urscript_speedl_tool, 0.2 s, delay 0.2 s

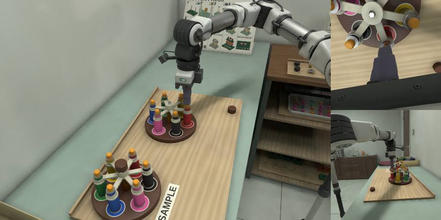R 49 450 676, -1 100 0, 32 1 95, 0. Base. Camera 576, -3 58 81, 100 5 0

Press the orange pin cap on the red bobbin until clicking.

speedl(in_tool([0.004, -0.006, -0.060, 0.00, 0.00, 0.00]), a=5)
rq_move(255)
set_base([0.000, 0.000, 0.00])
